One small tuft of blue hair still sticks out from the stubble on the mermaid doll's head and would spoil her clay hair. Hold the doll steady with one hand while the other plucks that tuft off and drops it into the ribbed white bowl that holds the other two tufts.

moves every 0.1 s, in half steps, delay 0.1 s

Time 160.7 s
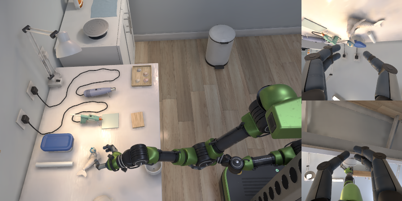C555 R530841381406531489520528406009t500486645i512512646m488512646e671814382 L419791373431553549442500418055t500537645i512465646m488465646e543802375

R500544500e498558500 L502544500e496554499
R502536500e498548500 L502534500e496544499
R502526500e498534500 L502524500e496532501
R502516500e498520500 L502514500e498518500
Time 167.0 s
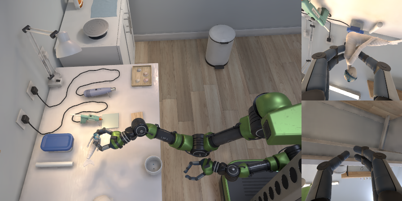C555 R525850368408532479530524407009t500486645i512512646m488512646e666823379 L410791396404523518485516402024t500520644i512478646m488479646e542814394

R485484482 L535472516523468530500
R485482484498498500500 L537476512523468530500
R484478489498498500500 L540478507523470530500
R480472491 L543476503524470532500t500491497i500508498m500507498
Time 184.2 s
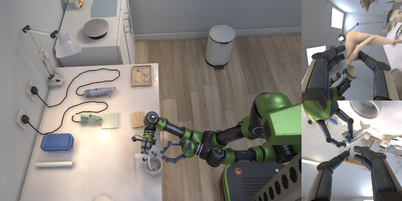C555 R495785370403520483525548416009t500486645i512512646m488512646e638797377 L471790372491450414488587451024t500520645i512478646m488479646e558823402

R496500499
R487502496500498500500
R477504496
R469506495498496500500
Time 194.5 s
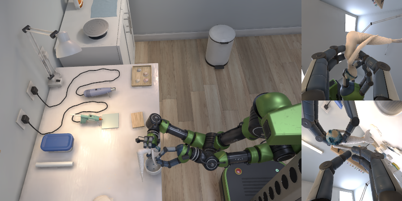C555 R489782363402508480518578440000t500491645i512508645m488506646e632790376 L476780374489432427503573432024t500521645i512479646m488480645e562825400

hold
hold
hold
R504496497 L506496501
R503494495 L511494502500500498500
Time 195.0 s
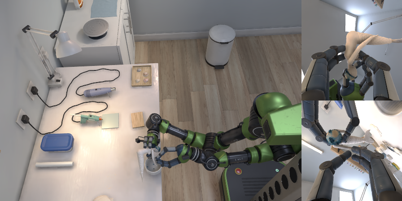C555 R489782363402508480518578440000t500491645i512508645m488506646e632790376 L476780373489432427503573432024t500521645i512479646m488480645e562825400

R505492495500500502500 L515494504
R505492495 L515494504
R505492495 L517494503
R503492495 L517494503
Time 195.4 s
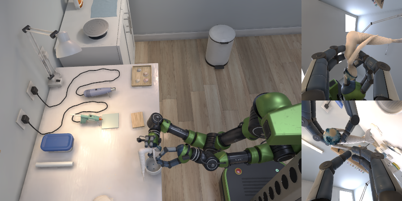C555 R489781363402507480518578441000t500491645i512508645m488506646e633790376 L478779374488432427504573432024t500521645i512479646m488480645e563826400

R503492495 L517494503
R503492495 L516494501
R503492495 L516494501
R505492495 L516496501
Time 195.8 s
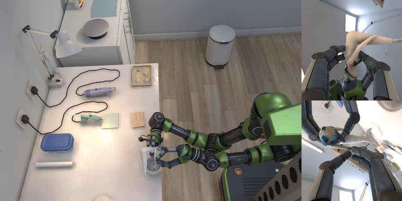C555 R489780362402507480517578441000t500491645i512507645m488506646e633790375 L480779375488432427504573432024t500521645i512479646m488480645e564827400

R505492495 L518496501
R505492495 L518496499
L518496499
R504492497 L518498499
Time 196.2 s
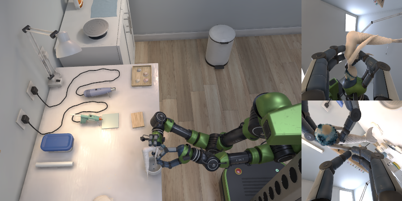C555 R489779361402507480517578441000t500491645i512507645m488506646e633790375 L482778375488432427504573432024t500521645i512479646m488480645e566828400

R504492497 L518498499
R503492495 L518498497
R503492495 L517498495
R503492495 L517498495
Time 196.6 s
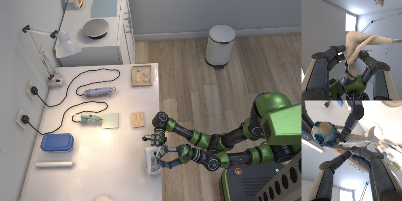C555 R490778361402507480518578441000t500491645i512507645m488506646e633790375 L485778375488432427504573432024t500521645i512479646m488480645e568828399

R503492495 L517500495
R504492497 L517500495
R504492497 L517500495
R504492497 L517500495
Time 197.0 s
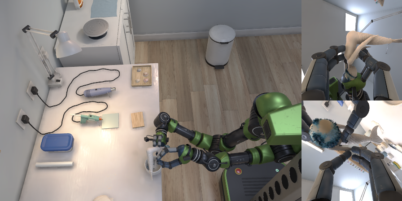C555 R490777360402507480517578440000t500491645i512507645m488506646e633790374 L487779374488432427504573432024t500521645i512479646m488480645e570829399

R503492495 L517500493
L515500493
hold
hold
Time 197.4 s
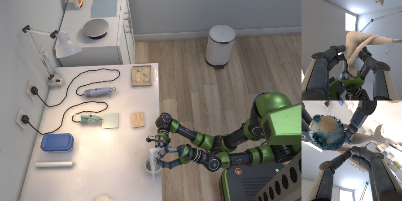C555 R490776360402507480517578441000t500491645i512507645m488506646e633790374 L490779373488432427504573432024t500521645i512479646m488480645e573830398

R504498499
hold
R504498499
hold
R504500501 L498498500
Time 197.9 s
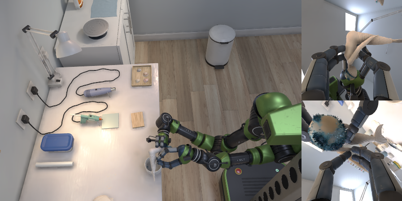C555 R490776360402507480517578441000t500491645i512507645m488506646e633790374 L490779373488432427504573432024t500521645i512479646m488480645e573830398

R507504503 L487500504500502498500
R514514508498500498500 L467498510497504494500
R519532515495502495500 L444492516495510485500
R526550520493502493500 L427486523492516477500
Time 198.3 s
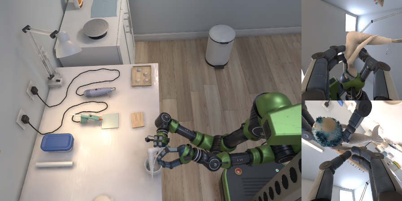C555 R490777360402507480518578440000t500491645i512507645m488506646e634791375 L488779374487432428504573431024t500521645i512479646m488480645e572830398

R528566520490502491500 L417480526491520469500
R529572517490500491500 L416478529490524465500
R530576511488500490500 L416476531490524463500
R530578507488498490500 L418474530488526464500
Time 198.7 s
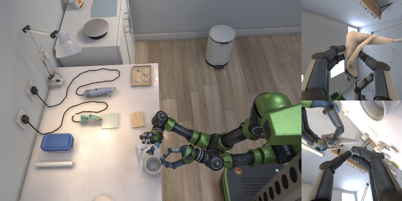C555 R495788364403511481521574436000t500491645i512507645m488506646e638798376 L473776378468433433508568427024t500521645i512479646m488480645e567828400

R531580503488498490500 L420474530488526464500
R532578499490498490500 L424476529486526464500
R534578494490500490500 L426476531486524464500
R535578490490500490500 L428478530486524464500
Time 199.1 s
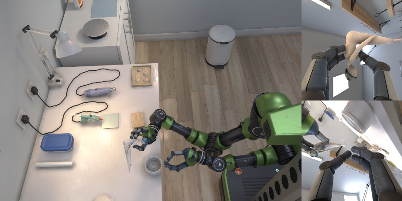C555 R498799365403515479525569432000t500491645i512507645m488506646e643804377 L461773382449437442511563423024t500521645i512479646m488480645e564827401

R534576488490500490500 L430480530486526464500
R534576488490498490500 L432482528484526464500
R536574488490498490500 L434484528484526466500
R536572486488498490500 L434486529482526467500
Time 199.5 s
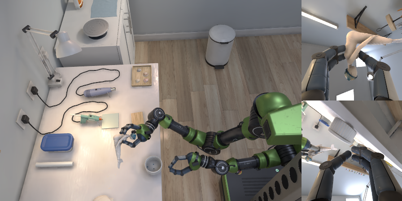C555 R504812363404519478529564429000t500491645i512507645m488506646e648809377 L449771387430445454512554417024t500521645i512479646m488480645e561825401

R536572486488500490500 L436488527482526467500
R536568488490500491500 L438488527482526467500
R538568487490500491500 L439492525480526467500t500478491m500517494
R538564487490500491500 L441496522480528467500
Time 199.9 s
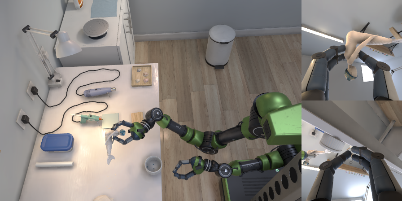C555 R510825361406524476534557425000t500491645i512507645m488506646e653813377 L436769392414458471509543410024t500521645i512479646m488480645e557823401

R539562489490502490500 L443498520480528469500
R537558492490502491500 L444502518479528469500
R535556494490504491500 L448506515479528469500
R536554496490504491500 L449508513479528469500
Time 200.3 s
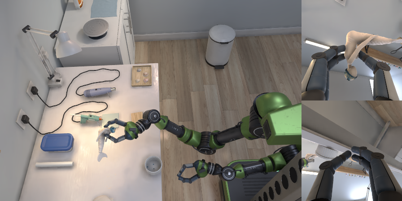C555 R516835360407527475536552422000t500491645i512507645m488506646e657817376 L427770396405472489502532405024t500520645i512479646m488480645e553821400

R535550500490504491500 L451512508479528471500
R533546503491504493500 L452516506479528471500
R532542507491504493500 L455520499479528471500
R530538509491506495500 L457526497479528471500
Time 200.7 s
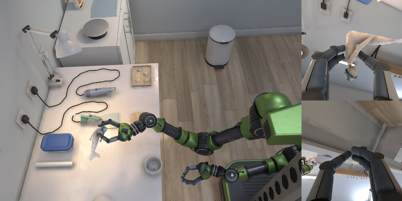C555 R521843360408530476536546419000t500491645i512507645m488506646e662820376 L418772398401487506492522403024t500520645i512479646m488480645e549818398

R529534513491508495500 L458532493479528471500
R525530518491508495500 L461536488479530473500
R524524524491508495500 L465542484479530473500
R521520529491510495500 L468546479479530473500
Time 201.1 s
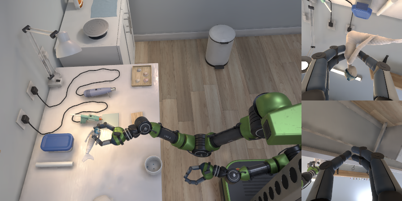C555 R525848362408531478534541415000t500491645i512507645m488506646e665822377 L411778397402505522479514403024t500520645i512479646m488480645e545816394

R520516533491510497500 L471552474479532473500
R517512538491512497500 L475554472481532473500
R515508542490512500500 L478560467483532472500
R512504545490512500500 L482562467483534472500
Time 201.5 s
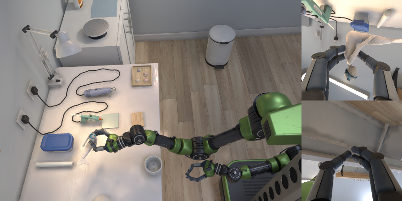C555 R527851368407532482530536412000t500491645i512507645m488506646e668824378 L406788394409522536465508407024t500520645i512479646m488480645e541813389

R510500547490512500500 L488564467483534474500
R510498549492512499500 L493566469484534476500
R510498547492512499500 L495564472484532480500
R509498539492510501500 L498558478487530486500
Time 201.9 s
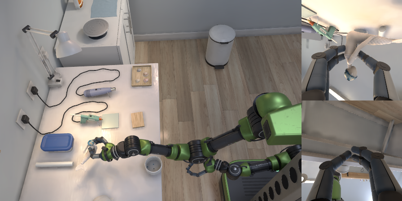C555 R529851375406532486524531408000t500491645i512507645m488506646e670825380 L404799389422538549449506414024t500520645i512479646m488480645e537810383

R507500529 L500554486490524490500
R505500519496504501500 L500546490493516493500
L503538495
R503498506 L504528497498504498500
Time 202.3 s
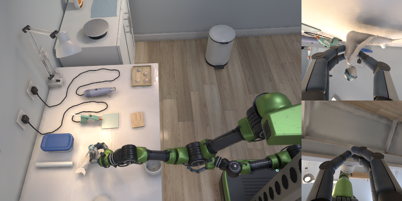C555 R530852380406531488521528406000t500491645i512507645m488506646e671826381 L404807387431545556439505421024t500520645i512479646m488480645e535807379

hold
hold
hold
hold
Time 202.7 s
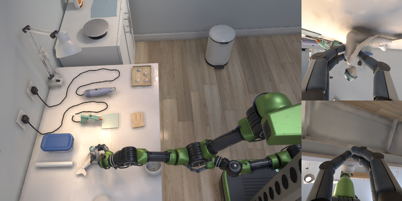C555 R530852380406531488521528406000t500491645i512507645m488506646e671826382 L404810387432546557438505422024t500520645i512479646m488480645e536808379

hold
hold
R500498502
R498498502
hold
R500500500
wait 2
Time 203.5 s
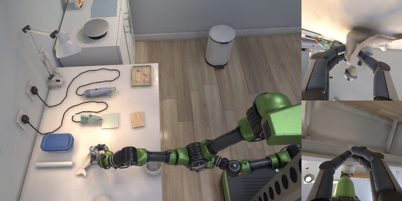C555 R529852381406531488521528406000t500491645i512507645m488506646e670825382 L404811387432546557438505422024t500520645i512479646m488480645e536808379

hold
L502500500
L502502500
L502506500
L502506500
L502506500
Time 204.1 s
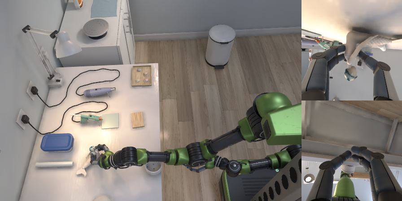C555 R529852380406531488521528406000t500491645i512507645m488506646e670825382 L404811387432546557438505422024t500520645i512479646m488480645e536808379

L502504500
hold
L502502500
L502502500
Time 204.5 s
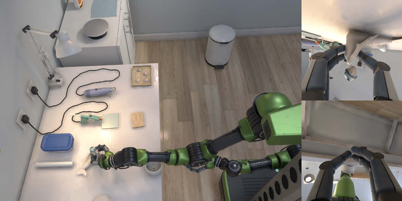C555 R529852380406531488521528406000t500491645i512507645m488506646e670825382 L404812387432546557438505422024t500520645i512479646m488480645e536808379

L502504500
L502498500
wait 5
Rt500497500i500504501m500505501 Lt500481492i500515495m500515495
Rt500488500i500512501m500514501 Lt500492497i500506498m500506498
Rt500484500i500516501m500518501 Lt500501500i500499500m500499500
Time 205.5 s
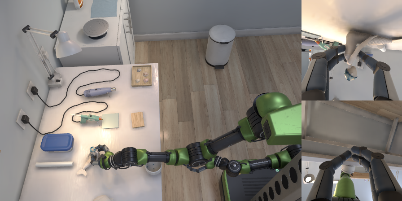C555 R529852380406531488521528406000t500490645i512508646m488507646e670825382 L404812387432546557438505422024t500520645i512478646m488480645e536808379

Lt500502500i500498500m500498500
Lt500503500i500497500m500497500
Lt500503500i500497500m500497500
Rm500501500 Lt500511500i500490500m500490500
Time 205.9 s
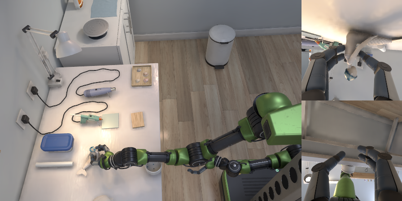C555 R529852380406531488521528406030t500476645i512522647m488523647e670825382 L404812386432546557438505422029t500523645i512476646m488477646e536808379

Ri500501500 Lt500515500i500487500m500487500
Lt500512500i500490500
Lm500493500
Lm500497501
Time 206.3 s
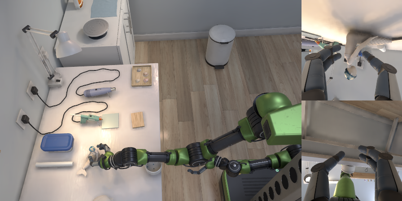C555 R529852380406531488521528406033t500474645i512524647m488525647e670825382 L404812386432546557438505422055t500537645i512465646m488466646e536808379

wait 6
L508494497
L514488489
L529476479
L541462467
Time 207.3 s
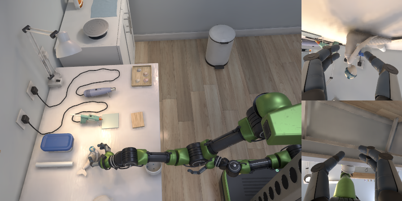C555 R529852380406531488521528406033t500474645i512524647m488525647e670825382 L405812386432546557438505421059t500539645i512463646m488463647e537809379

L554446458
L559432455500502500500
L558424460
L551426467
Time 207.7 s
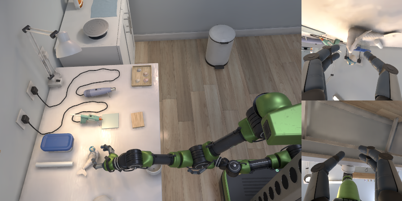C555 R529852380406531488521528406033t500474645i512524647m488525647e670825382 L412805380431546557438505421059t500539645i512463646m488463647e540811376

L542436473
L531446480
L520462488
L511478494
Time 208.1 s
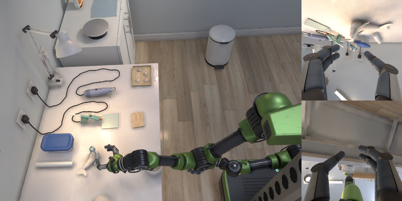C555 R529852380406531488521528406033t500474645i512524647m488525647e670825382 L419795376432546557438505422059t500539645i512463646m488463647e541812374

hold
L504496499
hold
hold
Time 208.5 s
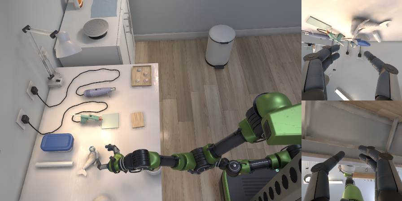C555 R529852380406531488521528406033t500474645i512524647m488525647e670825382 L420792375432546557438505422059t500539645i512463646m488463647e541811373

hold
hold
hold
hold
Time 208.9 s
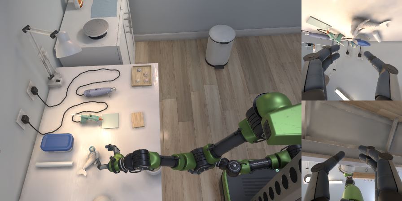C555 R529852380406531488521528406033t500474645i512524647m488525647e670825382 L421792375432546557438505422059t500539645i512463646m488463647e541811373

hold
hold
hold
hold
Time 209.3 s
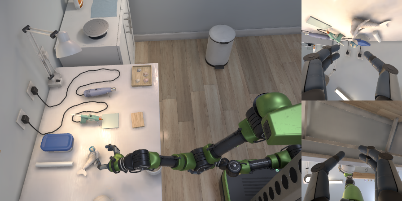C555 R529852380406531488521528406033t500474645i512524647m488525647e670825382 L421792375432546557438505422059t500539645i512463646m488463647e541811373

done
